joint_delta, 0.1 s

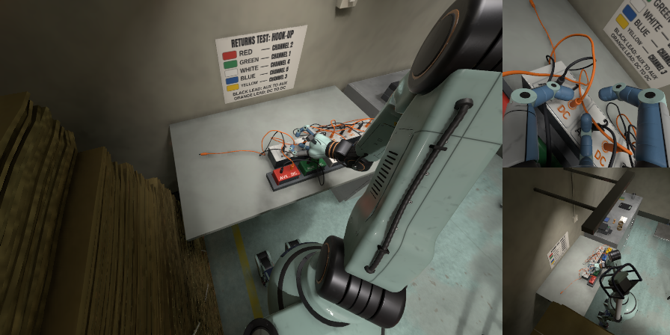R joints 42 25 136 105 63 -80, 422 -130 968, 79 39 -47, 49 -87 9, 43, tips 0 -28 133, 24 14 133, -28 16 132. Torso joints 268. Base. Camera 39 188 1503, 51 -17 -85, -31 -95 0

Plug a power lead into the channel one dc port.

R525460511462502534499i500500500m503499501 B500500500
